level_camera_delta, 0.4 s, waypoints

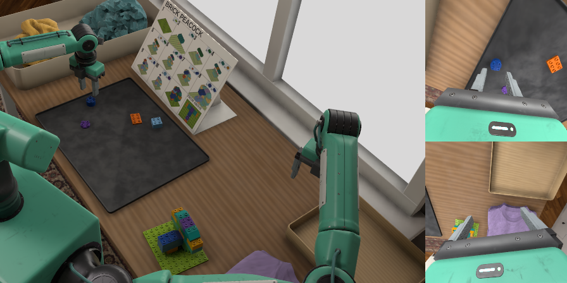R 351 946 766, 0 100 0, 81 0 -58, 110. L -310 1150 1291, -1 100 0, 86 0 -51, 43. Camera 1225, 7 73 68, 100 -10 0

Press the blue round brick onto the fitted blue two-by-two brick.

R500500500 L499525504501500500500
